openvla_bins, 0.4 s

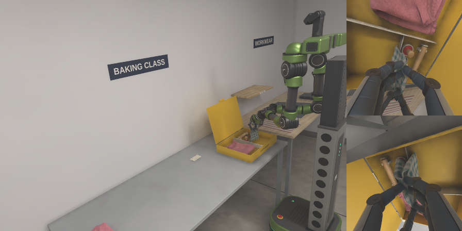R 794 96 2208, -25 86 45, 53 51 -68, 0, tips 0 -5 144, 12 7 146, -12 8 147. L 733 125 2148, -4 77 63, -80 -40 44, 0, tips 0 5 146, 12 -9 146, -12 -7 148. Base. Camera 1040, -10 -94 -32

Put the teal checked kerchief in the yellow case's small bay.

134 134 123 128 128 128 0 128 128 128 128 128 128 128 128 128 134 134 124 128 128 128 0 128 128 128 128 128 128 128 128 128 128 128 128
